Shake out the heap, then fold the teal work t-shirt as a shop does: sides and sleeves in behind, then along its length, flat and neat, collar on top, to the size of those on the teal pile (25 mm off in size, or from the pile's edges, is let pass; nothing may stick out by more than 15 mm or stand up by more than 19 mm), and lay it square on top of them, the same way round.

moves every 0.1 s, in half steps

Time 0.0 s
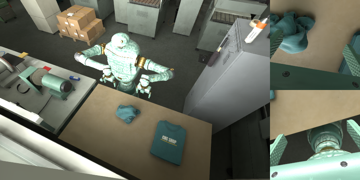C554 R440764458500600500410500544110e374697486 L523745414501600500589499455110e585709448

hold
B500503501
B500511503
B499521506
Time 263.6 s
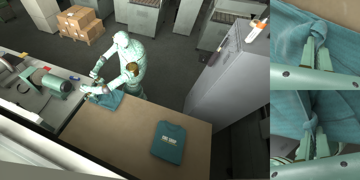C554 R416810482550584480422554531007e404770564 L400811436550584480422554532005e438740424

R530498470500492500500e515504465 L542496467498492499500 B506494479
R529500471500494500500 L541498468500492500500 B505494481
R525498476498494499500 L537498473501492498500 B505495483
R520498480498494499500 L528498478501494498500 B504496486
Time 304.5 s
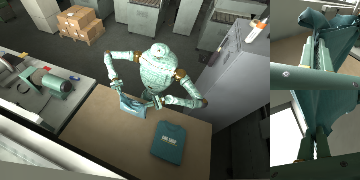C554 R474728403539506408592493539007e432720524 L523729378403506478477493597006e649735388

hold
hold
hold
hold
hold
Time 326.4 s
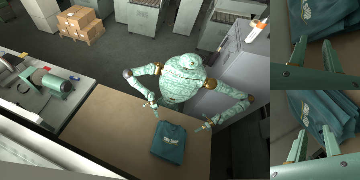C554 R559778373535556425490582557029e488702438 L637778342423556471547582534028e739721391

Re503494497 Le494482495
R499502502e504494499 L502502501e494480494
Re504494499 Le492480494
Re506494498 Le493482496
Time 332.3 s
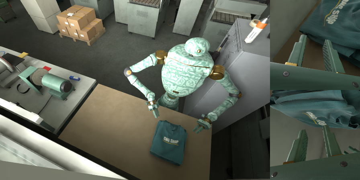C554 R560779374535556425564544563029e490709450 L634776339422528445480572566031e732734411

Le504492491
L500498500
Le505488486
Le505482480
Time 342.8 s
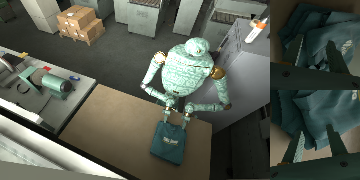C554 R581801370483571431483429432041e530753448 L620801357473571435473430434043e705743388

hold
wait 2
R499502496 L499504494
R499502494 L498508492
R500500492 L496508491
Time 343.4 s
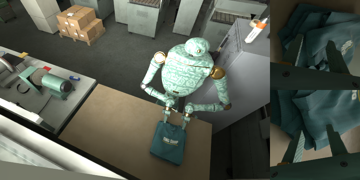C554 R581801370483571431483429432041e530753447 L620802357473571435473430434043e705743388

R500500492 L495506489
R498500490 L494506485
R496500491 L494504485
L498504490
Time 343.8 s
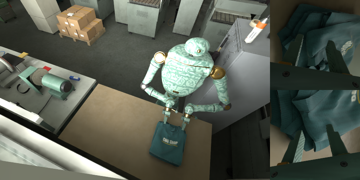C554 R580801368483570431483429432041e530752446 L619802355473571435473430434043e704743387

hold
hold
hold
hold
L500498498
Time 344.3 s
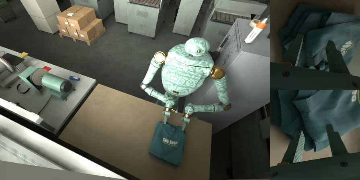C554 R580801368483571431483429432041e530752446 L618802355473571435473429434043e704743387

R502500500500500500503 L498494499500500500504
R505498497 L490492502
R507496494500500500505 L481494507498500500506
R504496493 L474496504
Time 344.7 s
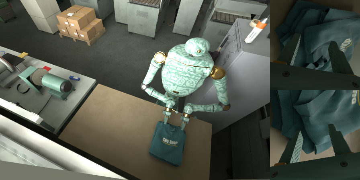C554 R581801367483571431483429432047e531753446 L616800355473570434473429435052e702743387

R504496491 L475498500
R502496491 L482498492
R500498490 L488500486
R497496488 L494498483
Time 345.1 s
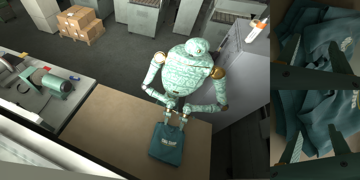C554 R582800365483571431483429431047e532752444 L612800354473571434473429435053e699745386

R495492489500500500497 L498494482500500500495
R496490491 L504490484e503486487
R494486493500500500496 L510486489500500500494
R495486495 L511484493
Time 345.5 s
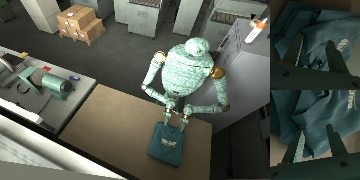C554 R580798363483571431483429431040e531751443 L613797350473571434473429435042e699742384

R493488498 L511488493
L507492496
hold
hold
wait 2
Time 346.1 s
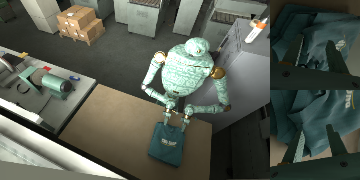C554 R580797363483571431483429431040e530751443 L615796350473571434473429435042e701741384

hold
R499498504 L498504499500500500497
R500498510 L495508495
R499502513 L495508495500500500494
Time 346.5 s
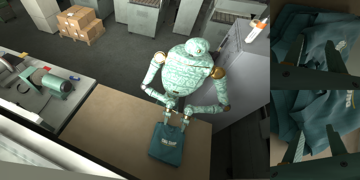C554 R580797364483571431483429431040e530751444 L614797349473571434473429435035e700741384

R496506516 L497508497500500500489
R495510514 L498508499
R496512507 L498508500500500502492
R495512503
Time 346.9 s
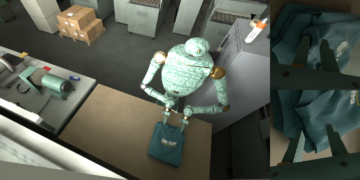C554 R579799366483571431483429431040e529752446 L613799349473571435474429435020e699742384

R494512500 L502502501500500500492
R495510497 L501502506
R499506496 L501504506500500500495
R500502498 L501504506
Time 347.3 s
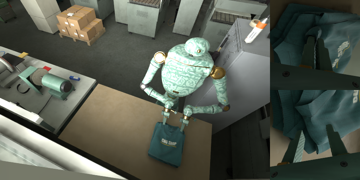C554 R578801366483571431483429431040e529752446 L614800350473571435473429435005e700742384

R500500498 L503502503500500500495
R500500498 L503502503
L501502504
hold
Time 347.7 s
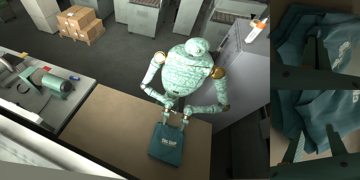C554 R578801366483571431483429431040e529752446 L614801350473571435473429435003e700743385

L500500502
hold
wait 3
R499500496
R498500490
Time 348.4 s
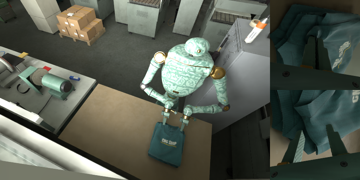C554 R578801365483571431483429431040e529751445 L614801351473571435473429435003e700743385

R495500489
R495500489
R495498489
R495498489500500500497
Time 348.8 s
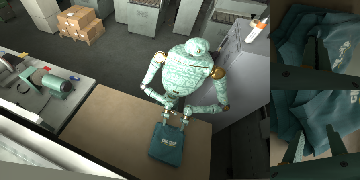C554 R577801363483571431483429431040e529751444 L614801350473571435473429435003e700743385

R496496493
R497492497
hold
R500498500
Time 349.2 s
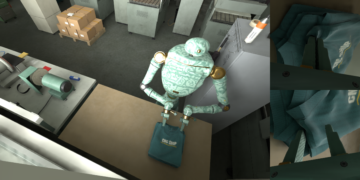C554 R576800362483571432483429431037e529750443 L614801350473571435473429435003e700743385

hold
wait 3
R500500502500500500494
R500500502500500500487
R501500504
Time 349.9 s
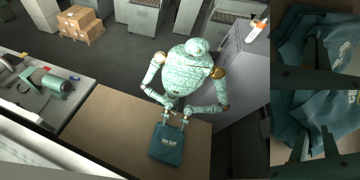C554 R576800362483571432483429431024e529750444 L614801350473571435473429435003e700743385

R501500504500500500492
R499500504
R499502504500500500493
R501502504
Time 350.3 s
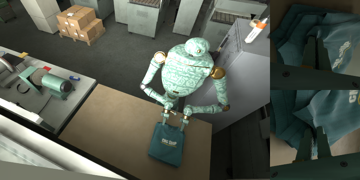C554 R576800363483571432483429431009e528751444 L614801350473571435473429435003e700743385

R501502506500500500497
R501502506
R501502504
R501502504
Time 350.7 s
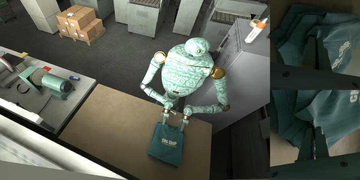C554 R576801364483571432483429431004e528751445 L614801350473571435473429435003e700743385

hold
hold
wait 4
R500494502e497496495 L502494500
R501488504 L502488501
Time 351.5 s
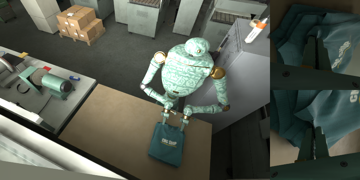C554 R577801364483571432483429431004e528751445 L614801350473571435473429435003e700743385

R500482506 L505482503
R500478508 L505476503
R498478507496504501500 L506478500494496501500
R495482505490506502500 L510482500490492502500
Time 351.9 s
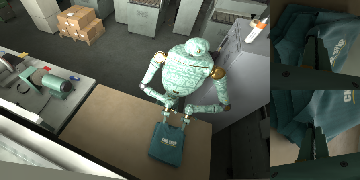C554 R576796365482570431482429432004e527751445 L615796351473570433474428435003e702742385

R491486506488506503500 L510486500490490502500
R489486507491508504500 L512488497490492502500
R489490507491508504500 L509490496490492502500
R493494506492506502500 L510494498490492502500
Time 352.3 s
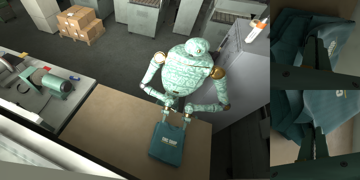C554 R574794367477564427481423439004e528752448 L618793350476564427480423439003e703743387

R493496504494504501500 L508498498492494502500
R495498503496502501500 L506498499
R499500502498502500500
hold
